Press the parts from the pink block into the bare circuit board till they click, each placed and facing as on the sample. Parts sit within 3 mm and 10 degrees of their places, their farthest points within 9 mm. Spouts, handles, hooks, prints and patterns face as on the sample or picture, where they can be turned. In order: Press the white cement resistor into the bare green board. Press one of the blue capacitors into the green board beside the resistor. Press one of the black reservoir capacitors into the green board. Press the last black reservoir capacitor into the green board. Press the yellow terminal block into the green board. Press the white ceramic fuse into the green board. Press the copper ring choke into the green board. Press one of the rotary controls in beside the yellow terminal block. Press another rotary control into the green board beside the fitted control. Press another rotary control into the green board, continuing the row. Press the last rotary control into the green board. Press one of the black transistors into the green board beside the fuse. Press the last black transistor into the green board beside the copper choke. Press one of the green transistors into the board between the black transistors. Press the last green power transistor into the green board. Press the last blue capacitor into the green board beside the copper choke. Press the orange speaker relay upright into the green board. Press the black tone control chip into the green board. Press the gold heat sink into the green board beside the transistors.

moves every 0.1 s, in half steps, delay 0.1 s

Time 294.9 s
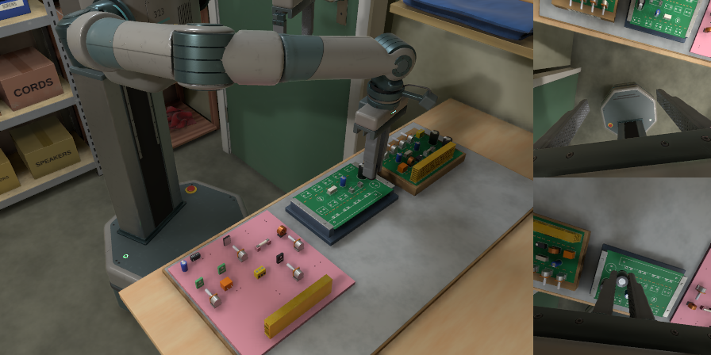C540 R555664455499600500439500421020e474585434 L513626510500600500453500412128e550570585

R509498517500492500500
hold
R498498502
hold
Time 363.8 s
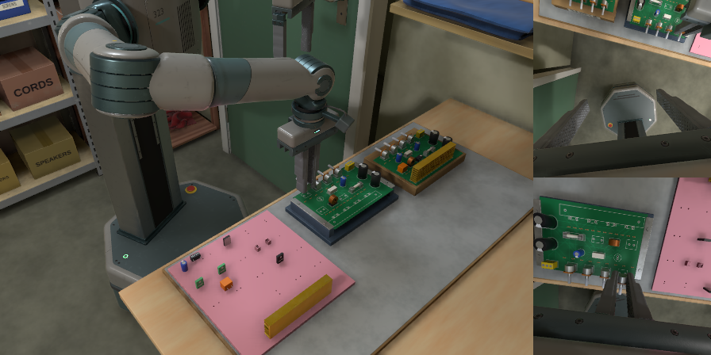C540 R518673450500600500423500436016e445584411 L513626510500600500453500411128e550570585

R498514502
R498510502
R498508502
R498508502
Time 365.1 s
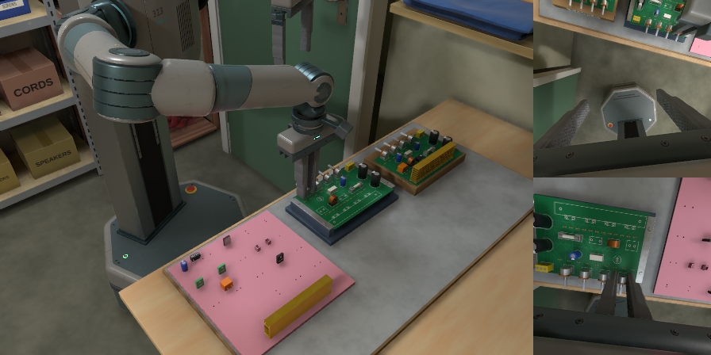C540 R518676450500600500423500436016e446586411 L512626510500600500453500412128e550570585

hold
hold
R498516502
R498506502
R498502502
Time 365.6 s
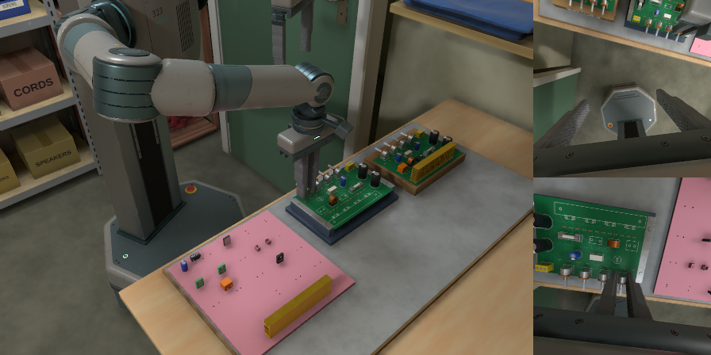C540 R518676450500600500423500436016e446586411 L513626510500600500453500411128e550571585

R498500502500500500510
R498500502500500500506
hold
hold
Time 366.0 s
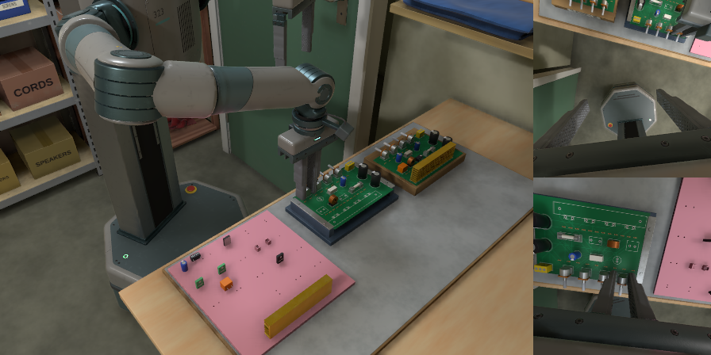C540 R518677450500600500423500436022e446586411 L513626510500600500453500411128e550570585

R498494502
R498486502
R500474502
R500460502
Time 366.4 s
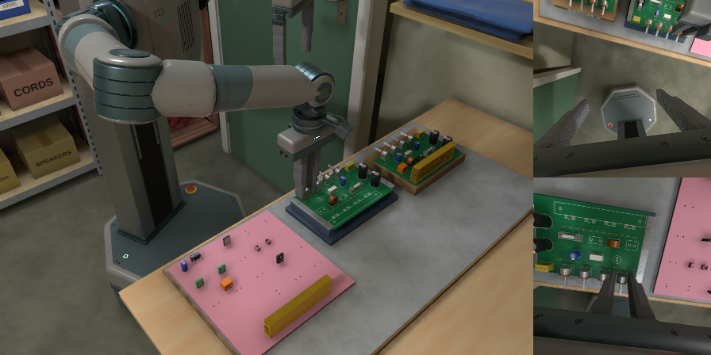C540 R518676450500600500423500436022e445586411 L513626510500600500453500412128e550570585

R498452502
R486460495
R471474484e473486490
R449486466e448492478
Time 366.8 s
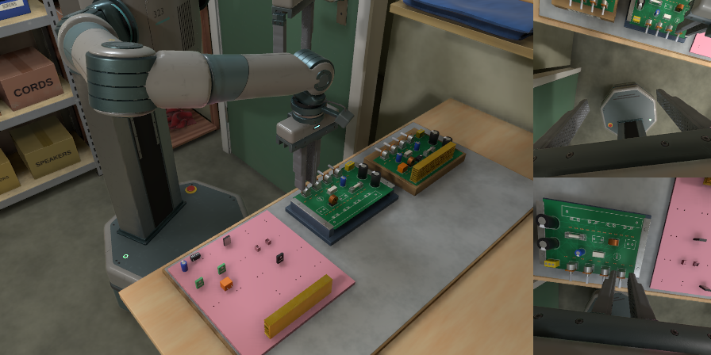C540 R516669449500600500423500436022e442582411 L513626510500600500453500412128e550570585

R428494451500500500506
R403496435
R384498422
R373502413
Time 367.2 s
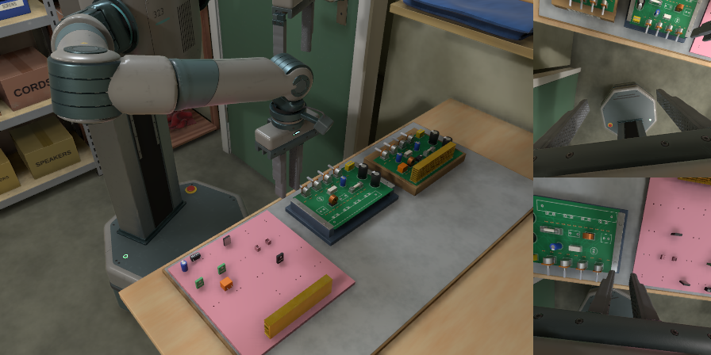C540 R502668439500600500423500436028e426583404 L513626510500600500453500412128e550570585

R371510411e357528464
R382524419e368532474
R397536431498502500500e386534482
R420542448
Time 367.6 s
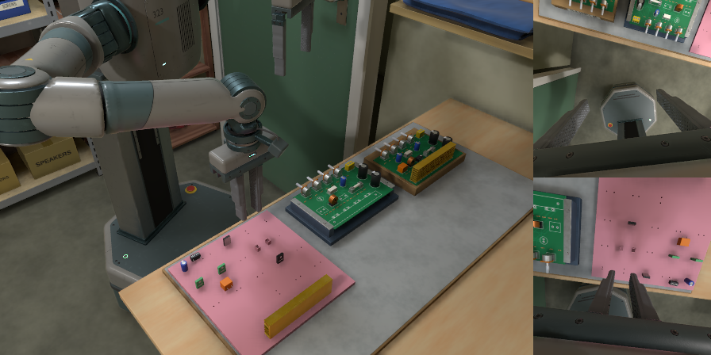C540 R483672425501600500423501436028e403588399 L512626510500600500453500411128e550571585

R441536462
R464524479
hold
hold
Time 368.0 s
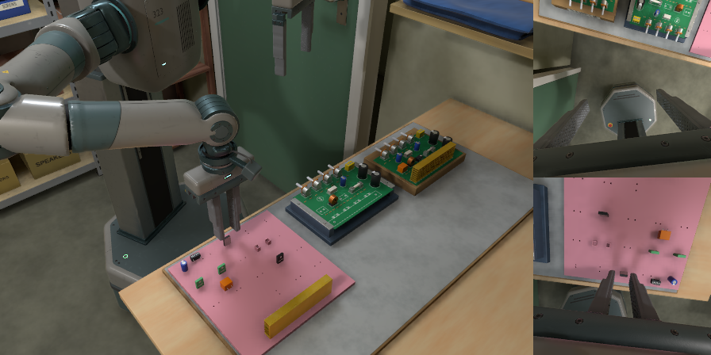C540 R475677420501600500423500436028e395592398 L513626510500600500453500411128e550570585

hold
hold
R500508502
R500520502
R500528502
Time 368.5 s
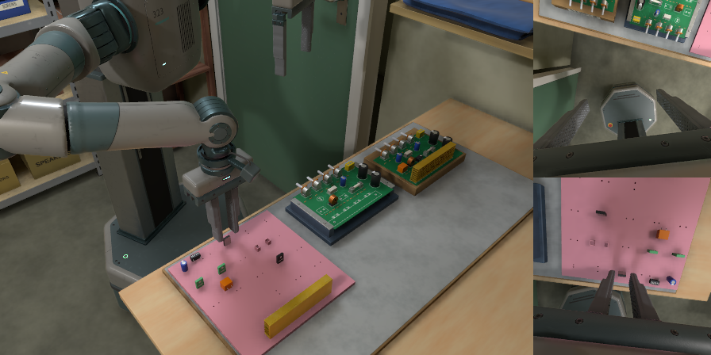C540 R475677420500600500423500436028e395592398 L513626510500600500453500411128e550570585

R498530502
R498524502
R498516502
R500508502500500500500
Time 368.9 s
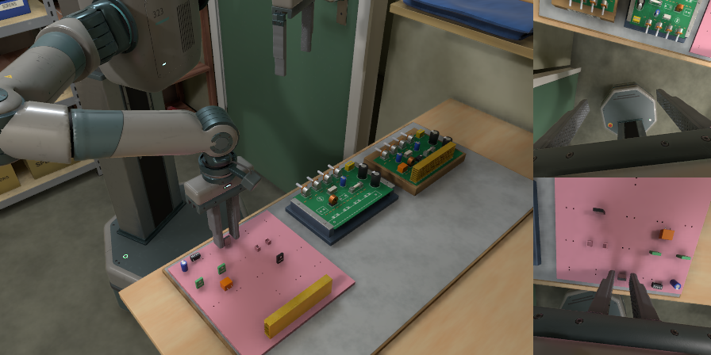C540 R475682420500600500423500436028e395594398 L513626510500600500453500411128e550570585

hold
hold
R498498502500500500472
hold
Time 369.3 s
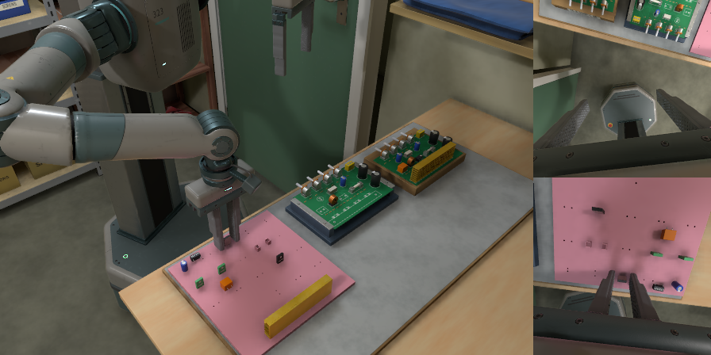C540 R475683420500600500423500436025e396594398 L513626510500600500453500412128e550570585

hold
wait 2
R500496502
R500492502
R500488502
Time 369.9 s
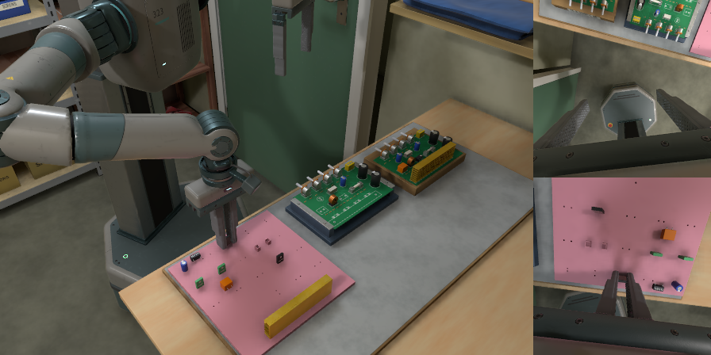C540 R475683420500600500423500436015e396594398 L513626510500600500453500411128e550570585

R498488502
R498490502
hold
hold
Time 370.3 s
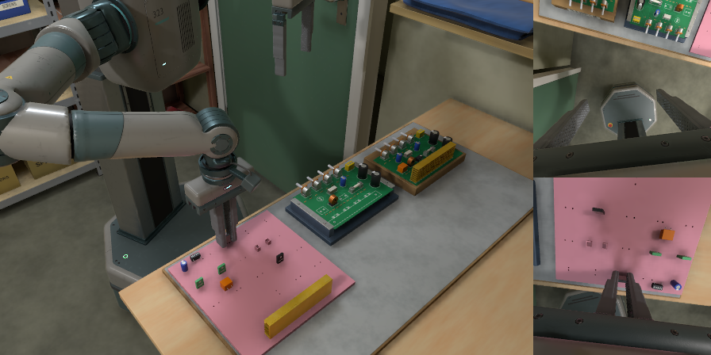C540 R475682420500600500423500436015e395594398 L513626510500600500453500411128e550570585

hold
R515484509
R533468516
R560446526e565464507
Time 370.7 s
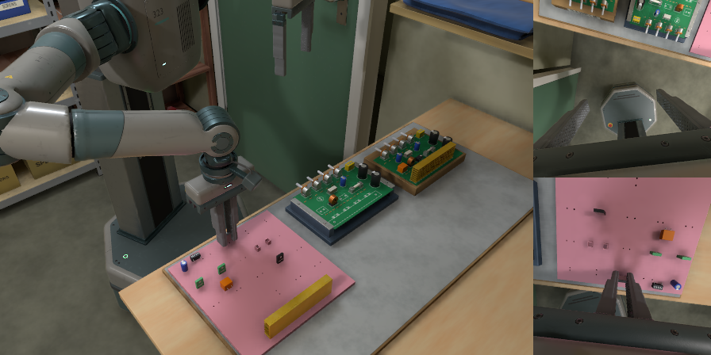C540 R477680420500600500423500436015e397593398 L513626510500600500453500411128e550570585

R585430536
R612428546
R634436554
R649456561
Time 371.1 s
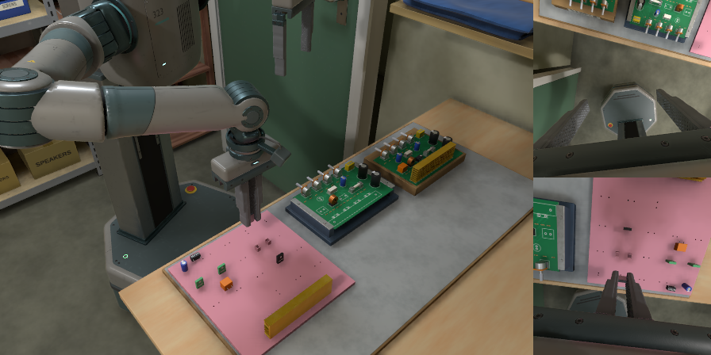C540 R493669427500600500423500436015e414585401 L513626510500600500453500411128e550570585

R657474563e664474552
R659486564
R659494566500498498500
R659496564
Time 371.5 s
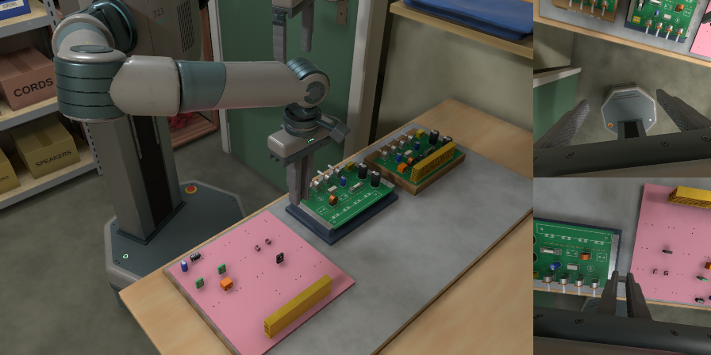C540 R519666436499600500423499436015e441582410 L513626510500600500453500412128e550570585

R655498563
R641498556
R620500549
R591498539
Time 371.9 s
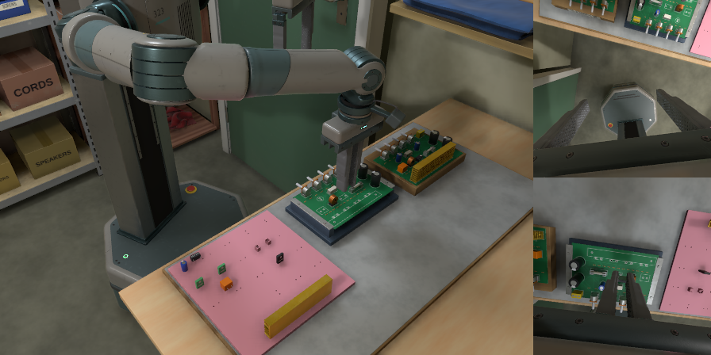C540 R543666446499600500423499436015e463584423 L513626510500600500453500412128e550570585

R566500527
R537498515
hold
hold
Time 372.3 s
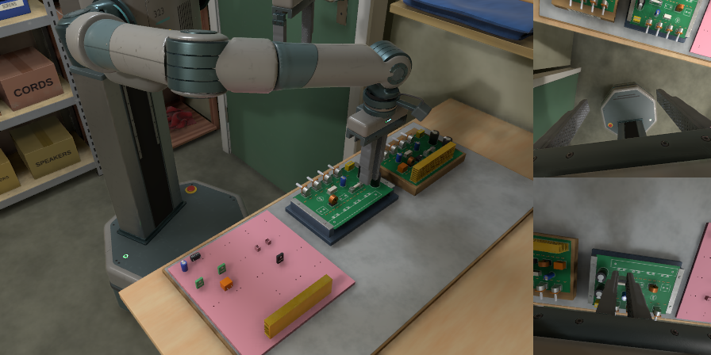C540 R552666449500600500423500436015e470586429 L513626510500600500453500412128e550570585

R500498502
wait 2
R498506502
R498514500
R498524500
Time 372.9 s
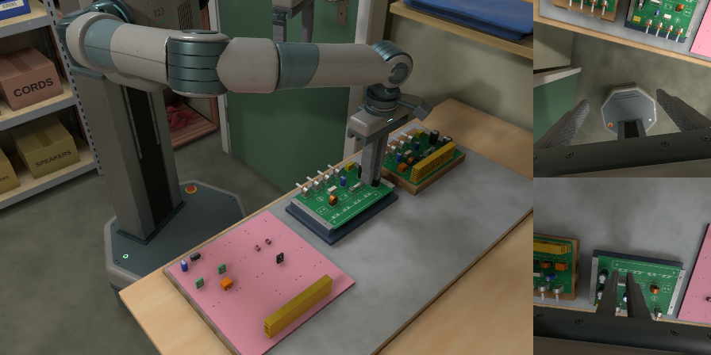C540 R552667449500600500423500436015e470586429 L513626510500600500453500411128e550570585

R498532500
R498532500
R498528500
R498520502
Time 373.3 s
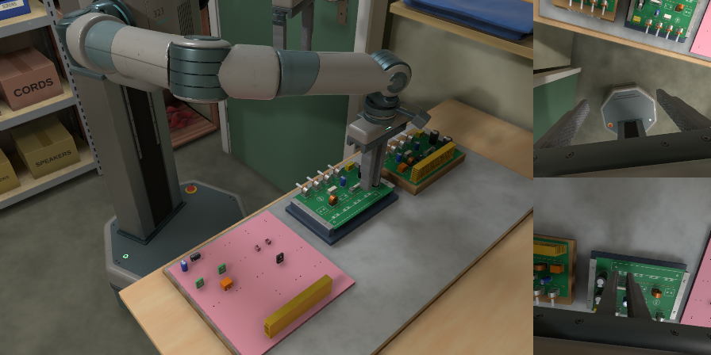C540 R552672449500600500423500436015e470589429 L513626510500600500453500411128e550570585

R498516502
R498512502
R498510502
R498510500
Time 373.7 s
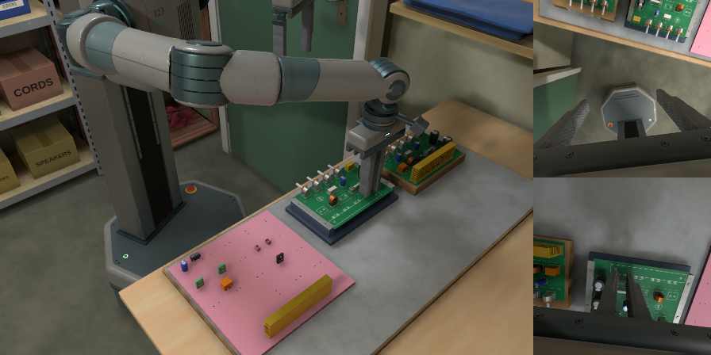C540 R552675449500600500423500436015e471591429 L513626510500600500453500411128e550570585

R498508500
hold
hold
hold
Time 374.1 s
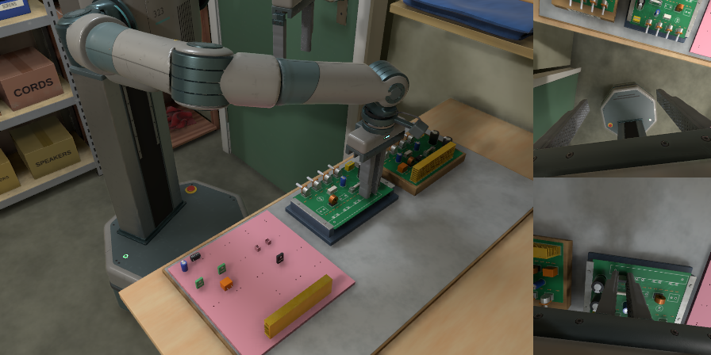C540 R552676449500600500423500436015e471591429 L513626510500600500453500412128e550570585

R498508502
R498514502
R498518502
R498522502
R498526502
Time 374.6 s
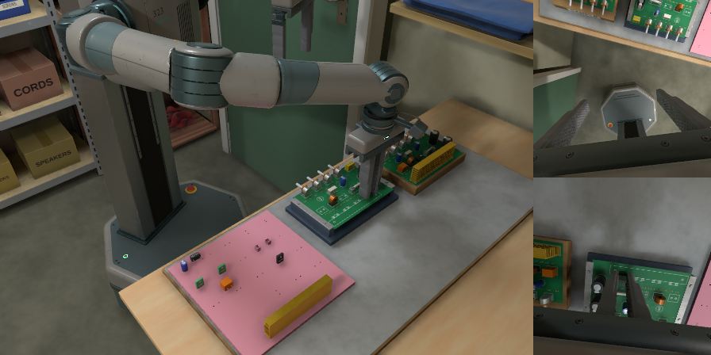C540 R552676449500600500423500436015e471592429 L512626510500600500453500412128e550570585

hold
R498528502
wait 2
R498516502e504504504
R498506502
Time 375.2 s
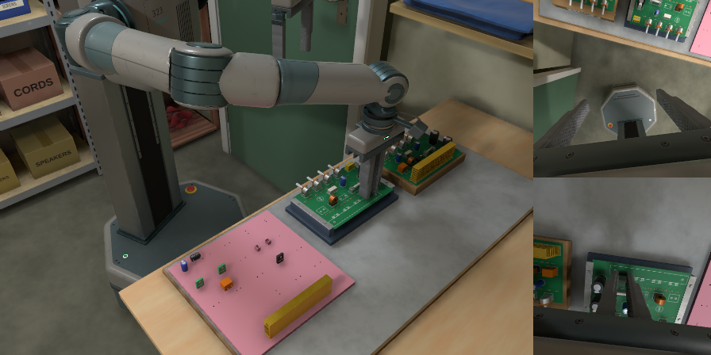C540 R552676449500600500423500436015e471592429 L512626510500600500453500411128e550571585

R498502502
R498500502500500500510
R498500502500500500508
R498494502
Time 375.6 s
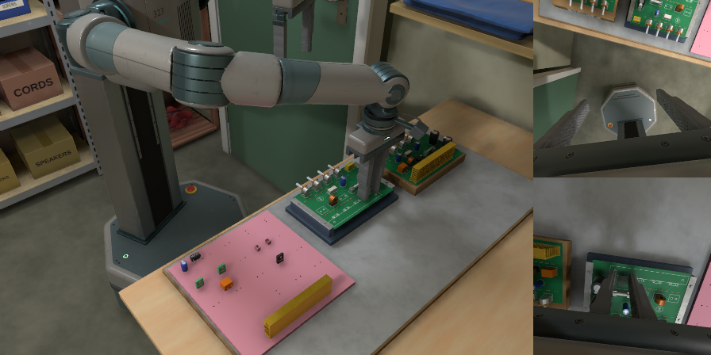C540 R552677449500600500423500436023e471591429 L513626510500600500453500411128e550570585

R498482502
R498470502
R498458502
R496452500
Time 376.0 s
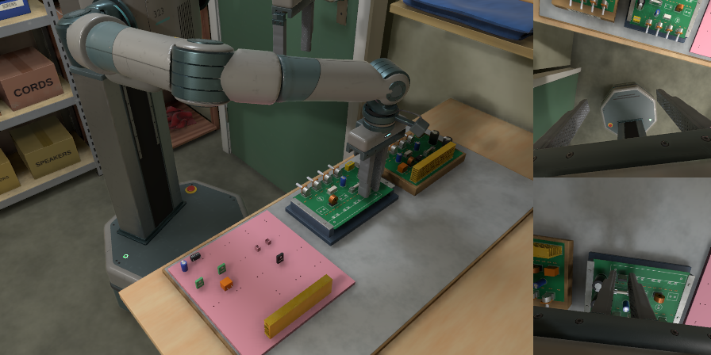C540 R552673449500600500423500436023e471589429 L513626510500600500453500412128e550570585

R487458493
R475470482
R453484465
R434492447500500500505
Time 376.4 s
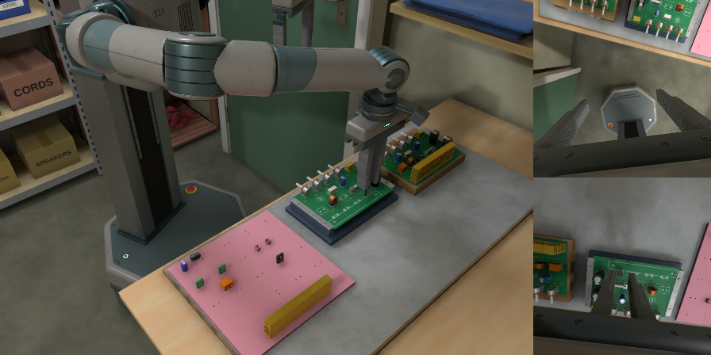C540 R550668447500600500423500436023e469586428 L513626510500600500453500412128e550570585

R412496428
R395498413
R381498405e386498426
R374500399e374500429
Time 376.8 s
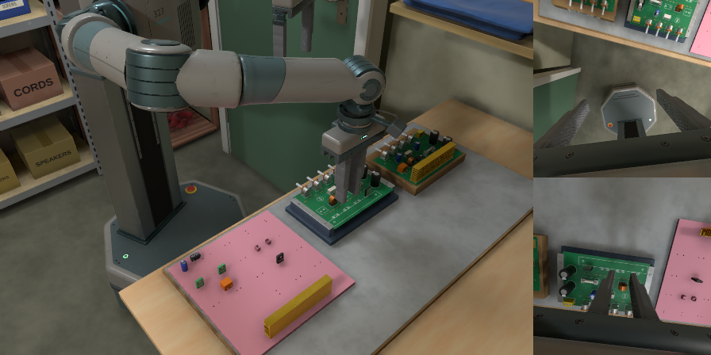C540 R536668435500600500423500436028e456585418 L513626510500600500453500412128e550570585

R372504397e377504437
R376512401500502502500
R389526412
R404540425
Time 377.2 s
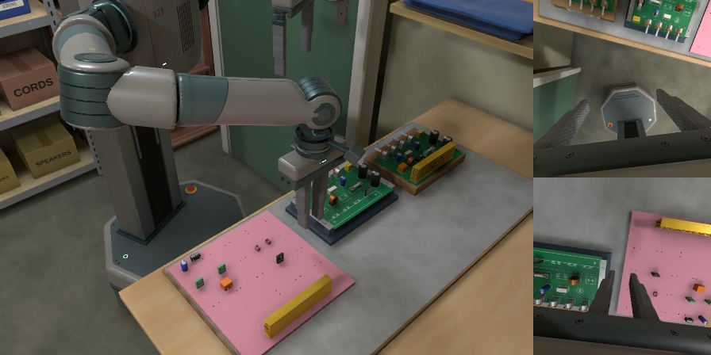C540 R513670417500600500423500436028e430586405 L512626510500600500453500411128e550570585

R426542443
R445536460
R468522476
R483510489
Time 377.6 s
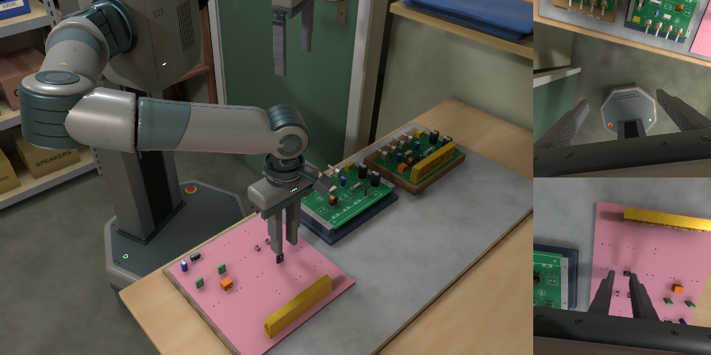C540 R503676408500600500423500436028e420590401 L513626510500600500453500411128e550570585

R494502498
hold
hold
R498508502
R498520502
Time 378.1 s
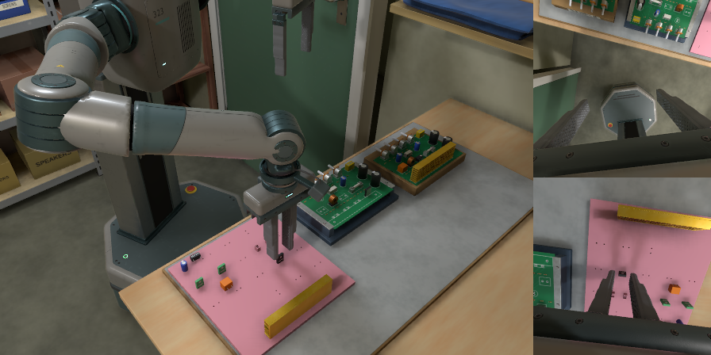C540 R502677408500600500423500436028e420591401 L513626510500600500453500411128e550570585

R498530502
R500530502500498498500
R500524502
R498516502
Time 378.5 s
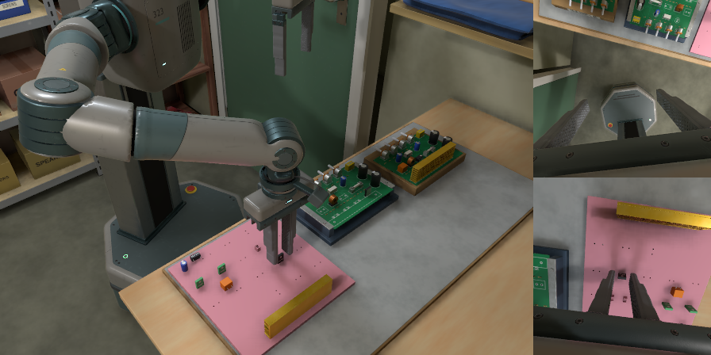C540 R502681408500600500423500436028e420593401 L513626510500600500453500411128e550570585

hold
hold
hold
R500498502500500500472
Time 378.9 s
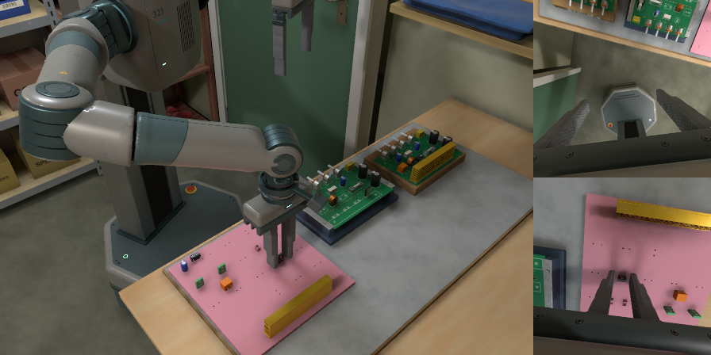C540 R502683408500600500423500436028e420594400 L513626510500600500453500412128e550570585

hold
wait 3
R498496502
R498492502
R498490502
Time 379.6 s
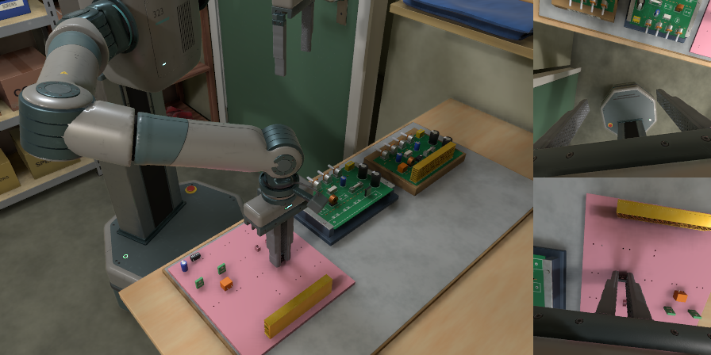C540 R502683408500600500423500436015e420594400 L513626510500600500453500411128e550570585

R500488504
R500490504
hold
hold
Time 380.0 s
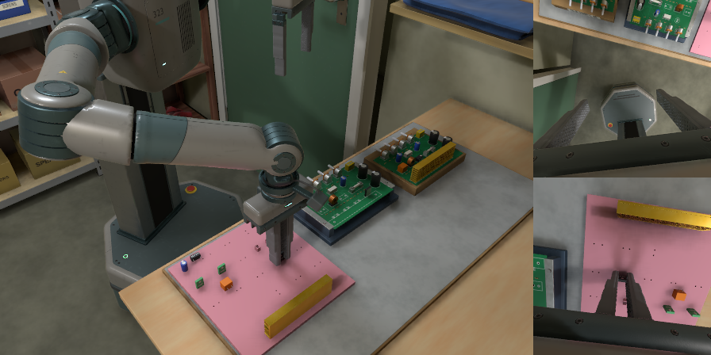C540 R502682408500600500423500436015e420593400 L513626510500600500453500411128e550570585

R498496502
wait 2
R504486506500488500500e514488505
R511472511500472500500e519484507
R522452520498450500500
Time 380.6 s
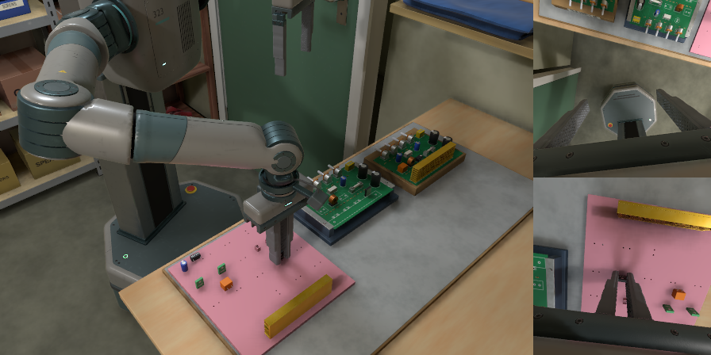C540 R503681408500600500426500433015e420591401 L513626510500600500453500411128e550570585

R528438528498428500500
R539438535498404500500
R545446541500386500500
R552466546500370502500e558490520
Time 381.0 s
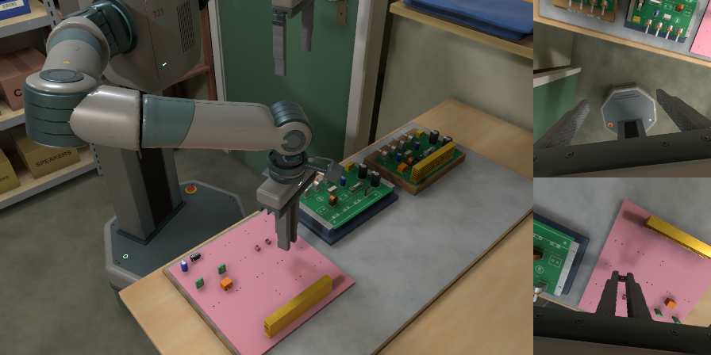C540 R508672412500600499460500409015e425588403 L513626510500600500453500411128e550570585

R554480550500362502500
R556492550500358500500
R558496552500356500500
R558496550500356498500
